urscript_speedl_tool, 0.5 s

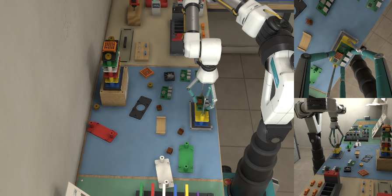R 214 1176 993, 0 100 0, 100 0 -5, 57, tips 0 -32 198, 33 17 199, -32 17 199. Base. Camera 1283, -2 76 65, 100 2 0

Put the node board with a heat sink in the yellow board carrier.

speedl(in_tool([-0.001, 0.000, 0.016, 0.00, 0.00, 0.00]), a=5)
rq_move(194)
set_thumb([0.000, 0.000, 0.000])
set_index([0.000, 0.000, 0.000])
set_middle([0.000, 0.000, 0.000])
set_base([0.000, 0.000, 0.000])
